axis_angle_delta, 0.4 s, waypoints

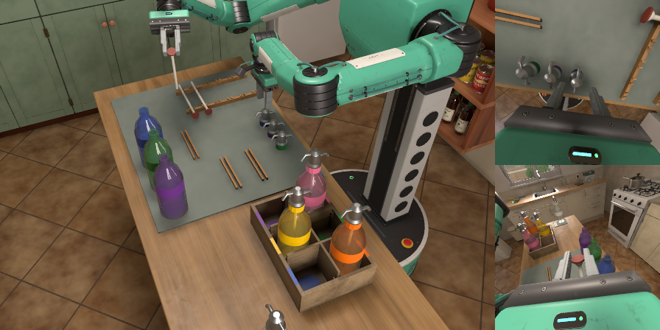R 705 -143 355, 30 87 -39, 95 -32 1, 24. L 430 -117 109, 0 1 -100, -3 -100 -1, 50. Base. Camera 979 984 1055, -28 -64 -71, -91 42 -2

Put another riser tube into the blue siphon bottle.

right position: 10.7 4.1 7.6; rotation: 0.96 -0.29 -0.01 22.7; gripper: 0.0
left position: 0.1 0.1 0.0
base: 0.0 0.0 0.0
